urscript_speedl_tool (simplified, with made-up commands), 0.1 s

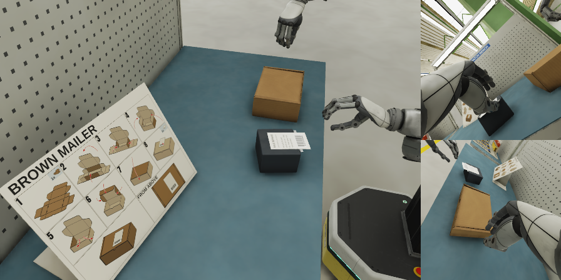R 304 516 1225, 0 100 1, -65 1 -76, 16, tips 16 34 134, 25 67 136, 6 65 135, -11 66 131. L 361 574 793, -79 60 15, 56 80 -22, 36, tips 14 -25 134, 25 -77 136, 7 -77 135, -11 -78 132. Base. Camera 1540, 0 63 77, 100 0 0

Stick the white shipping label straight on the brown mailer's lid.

right: speedl(in_tool([0.000, 0.000, 0.000, 0.00, 0.00, 0.00]), a=5)
right: rq_move(223)
right: set_thumb([-0.002, 0.038, -0.009])
right: set_index([0.000, -0.003, -0.010])
right: set_middle([0.000, -0.013, -0.005])
right: set_ring([0.000, 0.000, 0.000])
left: speedl(in_tool([-0.119, 0.010, 0.011, 0.16, -0.38, -0.56]), a=5)
left: rq_move(158)
left: set_thumb([-0.002, 0.016, 0.000])
left: set_index([0.000, -0.012, 0.000])
left: set_middle([0.000, -0.012, 0.000])
left: set_ring([0.000, 0.000, 0.000])
set_base([0.000, 0.000, 0.00])
